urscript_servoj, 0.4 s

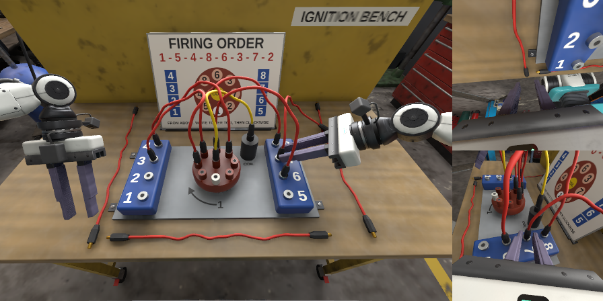R joints 101 67 -120 110 130 -32 -58, 473 -167 89, 26 71 -66, 94 -34 0, 27. L joints 93 59 -106 95 116 -106 43, 310 327 83, -64 -7 -77, 11 -99 0, 38. Torso joints 376. Base. Head 0 50. Camera 147 0 490, 64 0 -77, 0 -100 0
servoj([1.7577, 1.1780, -2.0982, 1.9132, 2.2729, -0.5543, -1.0210]) # right
rq_move(202) # right
servoj([1.6151, 1.0344, -1.8462, 1.6587, 2.0318, -1.8565, 0.7437]) # left
rq_move(179) # left
set_torso([0.376])
set_base([0.000, 0.000, 0.0000])
set_head([-0.0005, 0.8738])

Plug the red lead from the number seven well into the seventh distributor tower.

servoj([1.8101, 1.2375, -2.0841, 1.9167, 2.2548, -0.6500, -1.0030]) # right
set_base([0.000, 0.000, 0.0002])
